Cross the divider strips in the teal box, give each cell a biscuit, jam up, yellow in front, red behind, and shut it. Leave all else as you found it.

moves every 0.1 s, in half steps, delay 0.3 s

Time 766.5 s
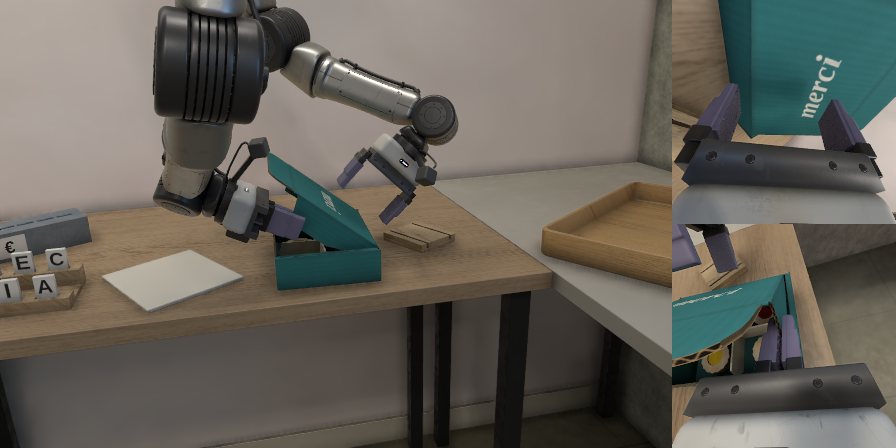C519 R484573458589543511512502401002e470508390 L508572485431571490429430491090e473504520

R500500500500500500514 L477524498
L481520499
R498500499 L487514500
R484492498 L494508500
R461482496
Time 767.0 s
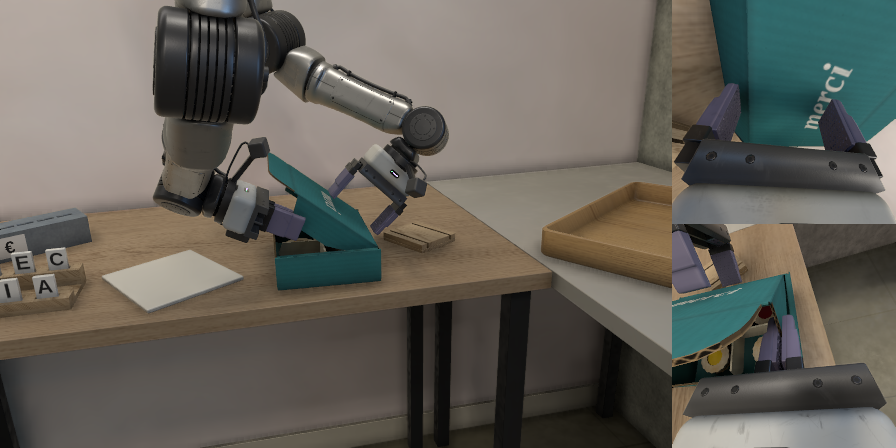C519 R484573458589543511512502401002e470508390 L504577485431571490429430491090e471505520

R433468492
R414458491498498499500 L498502499501500498500
R413452498486488497500e463492491
R431452508472474494508e481496495
R466456524455458490500
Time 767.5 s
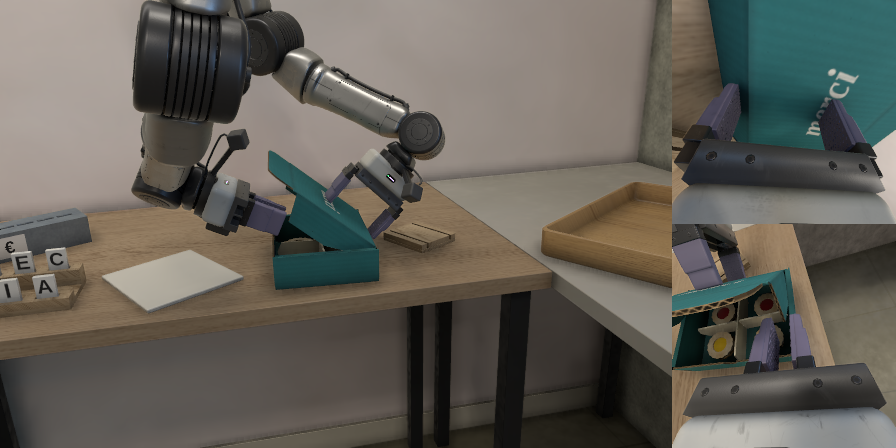C519 R472567457589543512512502401016e463507388 L503578485431571490429430491090e470505519

R492464533443448487500 L501500498
R509470540437442485500
R513472541435440485500
R511474538433440484500e548504498
R511474538433440486500e549506501
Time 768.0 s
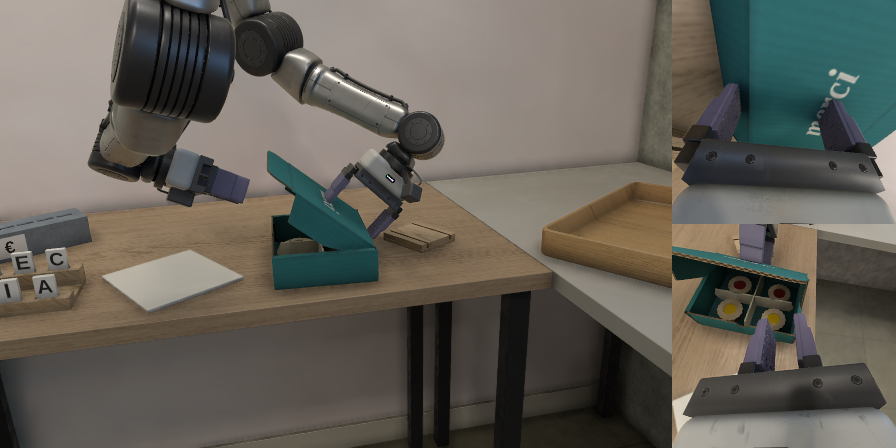C519 R464557463586543527544463419024e465507386 L503578485431572490429430491090e470506519

R509474538435440486500e546504502
R508474537437442487500e541504505
R506478530447450489500
R506486524461462490500
R504492512479480494500
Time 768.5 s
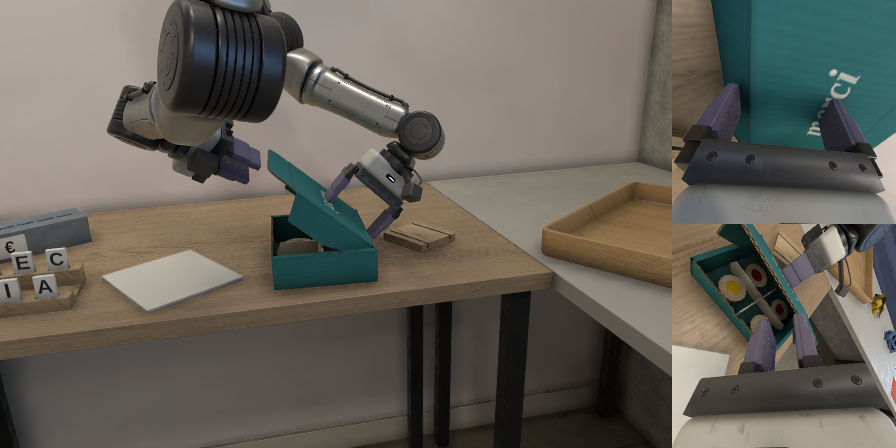C519 R466550472573554542564425483024e476508386 L503578485431572490429430491090e470505519

hold
R500500500498500499500
hold
R503500499500500500500
R513502500500500504500
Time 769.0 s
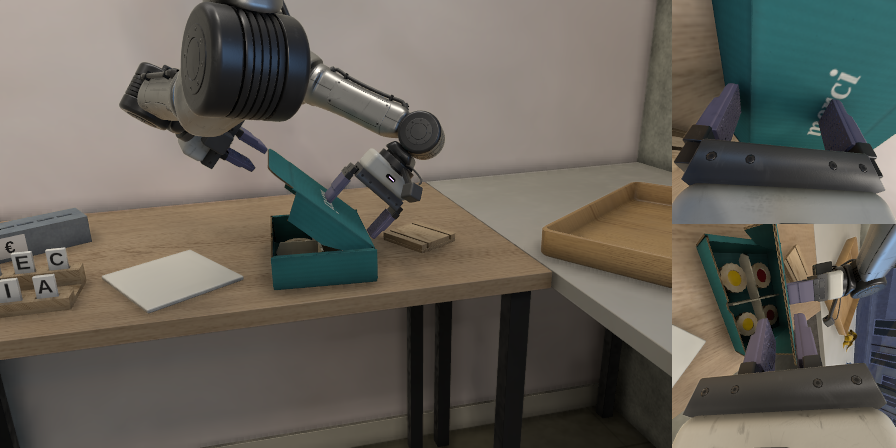C519 R467548475568558543562422509024e479508388 L503578485431572490429430491090e470505519

R527506502499500508492
R537516503
R537524503499500504500
R531524503
R523518502
R513512500
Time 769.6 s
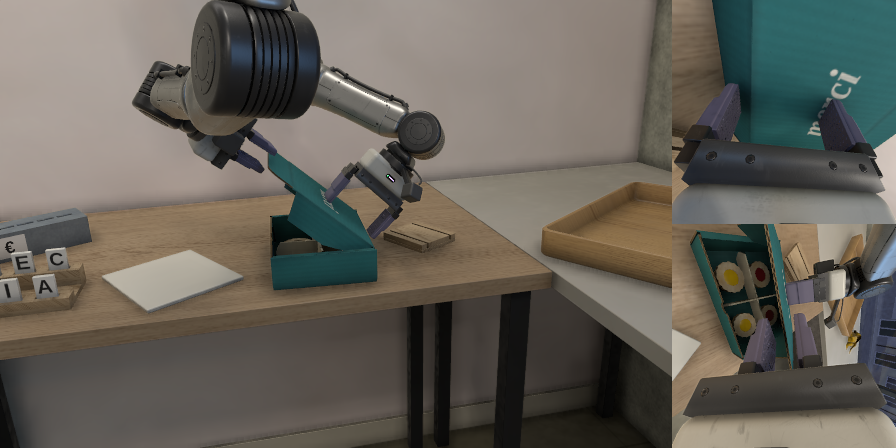C519 R473550476566561543564424509018e484508387 L503578485431572490429430491090e470505519

hold
hold
R500500500500500500484
hold
hold
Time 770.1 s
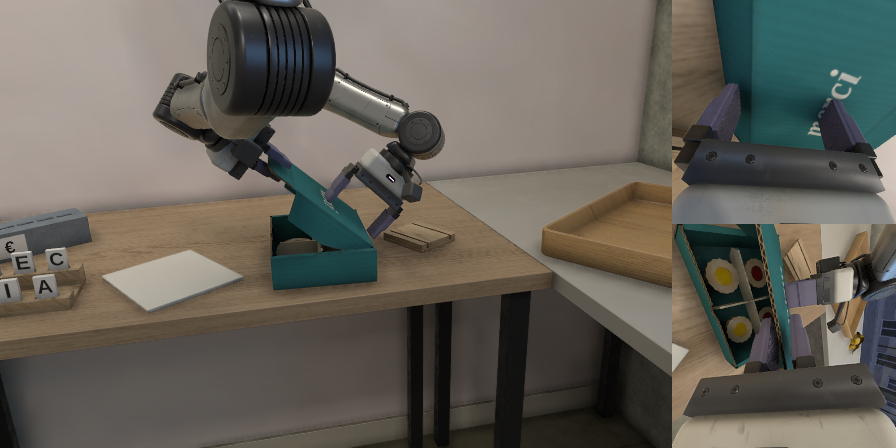C519 R477554476566562543565424509016e485508387 L503578485431572490429430491090e470505519

hold
hold
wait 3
R497502501501500485500e498504510
R494506500503500469500
R491512501504500448500
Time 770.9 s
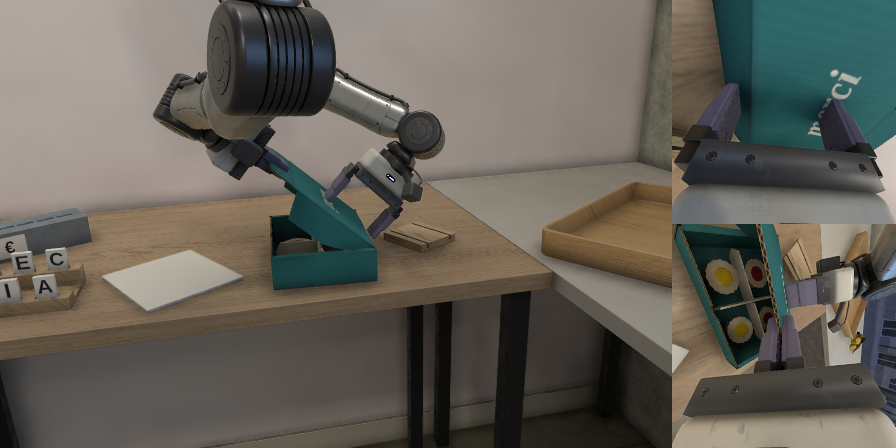C519 R477554476566562543565425509002e485508387 L503578485431571490429430491090e470505519

R491516501506500432500
R493518502508500422500e471518562
R496518500508500420500e471516572
R501516503510500422500e458512572
R501516503508500426500e439506567
